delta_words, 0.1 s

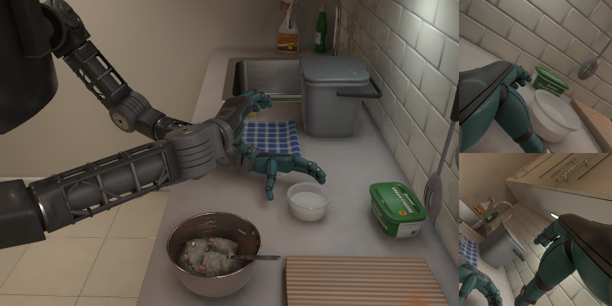R 39 389 761, 55 64 53, 16 -71 69, 93, tips 15 -10 124, 21 95 127, 4 101 125, -12 100 122. L 146 586 831, 35 32 -88, -93 20 -30, 96, tips 15 23 117, 21 -117 118, 4 -117 119, -13 -118 114. Camera 623, -2 50 86, 100 3 0

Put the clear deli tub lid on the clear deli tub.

R left 9 up 13 near 3 tipaway 9 ccw 2 tipright 2 close 7t500507501i500506498m500500500r500500500 L right 5 down 1 near 11 tipaway 0t500500500i500500500m500500500r500500500
